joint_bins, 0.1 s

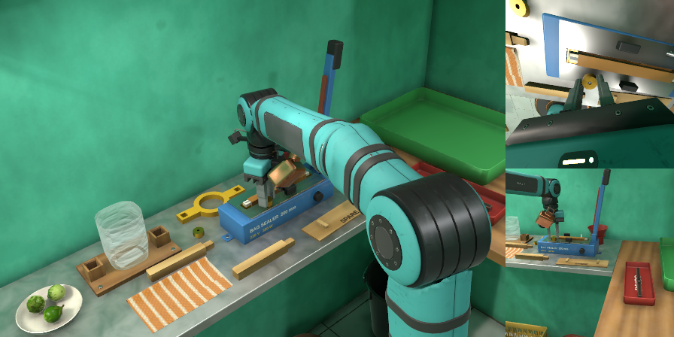R joints 39 3 99 0 77 139, 551 -393 929, 0 0 -100, 3 -100 0, 26. Camera 29 486 1656, 45 -72 -53, -87 -49 -7

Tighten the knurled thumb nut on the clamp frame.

128 128 128 128 128 108 45
